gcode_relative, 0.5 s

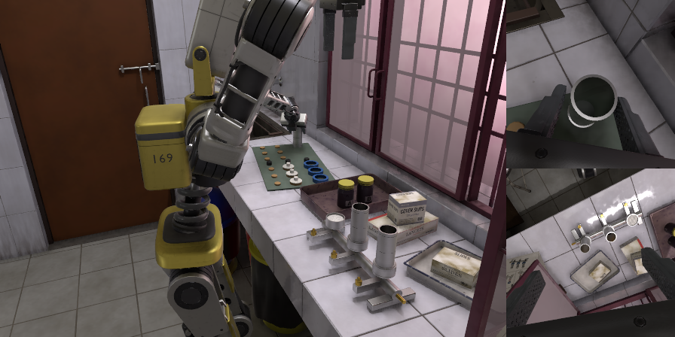R 303 -157 1396, 0 0 -100, 0 100 0, 110. L 441 794 910, 31 62 -72, 90 -44 0, 55. Base. Camera 40 -963 1506, 10 91 -40, 99 -12 -4

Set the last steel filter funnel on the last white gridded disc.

T2 G91 G1 X-0.5 Y0.2 Z10.0 A0.0 B0.0 C0.0 S33.0
